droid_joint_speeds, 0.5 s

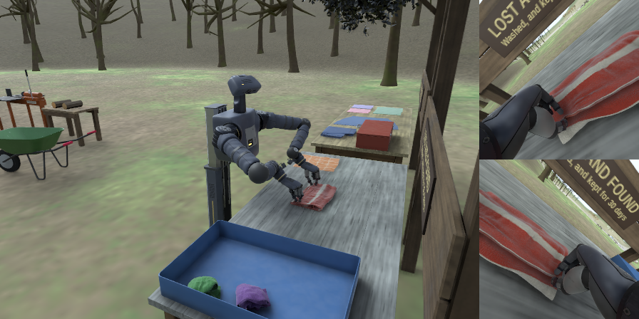R joints 74 33 -113 130 11 -94 111, 437 -87 831, 24 -2 -97, 97 -5 24, 0, tips 15 36 125, 16 57 126, 6 43 74, -10 40 66, -21 39 60. L joints 74 50 -112 131 6 -75 100, 458 152 830, 23 -1 -97, -97 5 -23, 4, tips 15 -32 124, 16 -58 126, 6 -44 74, -10 -40 66, -21 -39 60. Torso joints 667. Base. Camera 884 -1568 1616, -44 83 -34, 88 47 -2

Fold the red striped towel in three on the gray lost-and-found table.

[-0.01, -0.03, -0.07, -0.01, -0.16, -0.06, 0.06, 0.99, 0.001, 0.021, -0.005, 0.002, -0.016, -0.006, 0.000, 0.000, 0.000, 0.000, 0.000, 0.000, 0.000, 0.000, 0.000, -0.03, -0.01, -0.05, -0.01, -0.21, -0.03, 0.09, 1.00, 0.001, -0.012, 0.000, 0.003, 0.013, -0.002, 0.000, 0.000, 0.000, 0.000, 0.000, 0.000, 0.000, 0.000, 0.000, -0.002, 0.000, 0.000, 0.000]
